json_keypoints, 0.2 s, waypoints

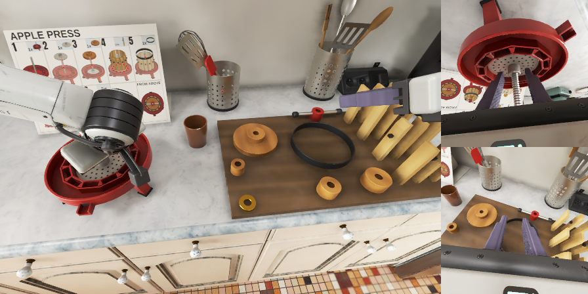R 517 -273 217, 74 27 -61, 34 -94 0, 34. L 461 283 97, 39 55 -74, -82 57 0, 48. Base. Head 1 46. Camera 150 1 456, 69 1 -72, 1 -100 0
{"right": {"points": [427.5, -305.8, 290.5, 507.3, -247.8, 217.0, 525.9, -298.7, 216.9]}, "left": {"points": [414.4, 217.1, 185.0, 433.0, 302.9, 96.4, 489.0, 263.8, 96.6]}, "base": [0.0, 0.0, 0.000], "head": [0.011, 0.811]}

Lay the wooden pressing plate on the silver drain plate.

{"right": {"points": [427.5, -306.0, 290.5, 507.2, -248.0, 217.0, 525.8, -298.9, 217.0]}, "left": {"points": [403.6, 185.3, 209.1, 415.0, 278.1, 120.1, 490.3, 219.7, 119.9]}, "head": [0.010, 0.809]}
